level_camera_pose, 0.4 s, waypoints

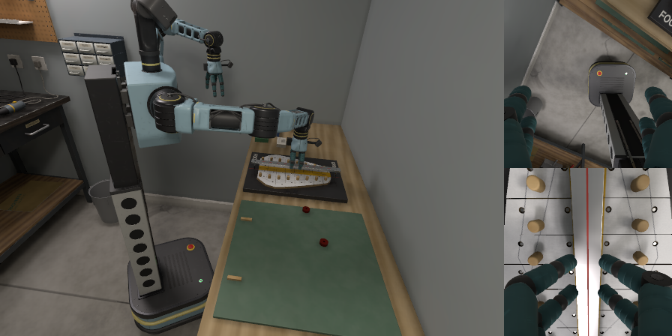R 222 611 1007, -1 100 0, -11 0 -99, 21, tips 19 -18 131, 19 18 131, -19 18 131, -19 -18 131. L -161 386 1293, 0 100 0, 40 0 -92, 112, tips 19 66 131, 19 -66 131, -19 -66 131, -19 66 131. Base. Camera 678, 3 54 84, 100 -5 0
R556653502499600500489500401021t500500500i500500500m500500500r500500500 L460596573500600500540500408112t500500500i500500500m500500500r500500500 B500500500

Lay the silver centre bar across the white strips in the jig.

R556654502499600500489500401005t500510497i500481492m500483493r500517493
